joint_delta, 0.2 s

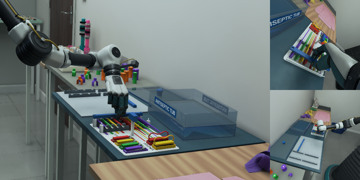R joints 4 41 73 10 -98 115, 282 -616 46, -2 4 -100, -59 -80 -2, 10, tips 14 34 125, 24 59 125, 6 59 125, -10 43 57, -22 42 51. Torso joints 448. Base. Camera -1105 -1444 542, 85 47 -24, 50 -87 6

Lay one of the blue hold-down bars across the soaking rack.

R502498496498501499490t500502500i500499500m500499500r500500501l500500501 B500500500
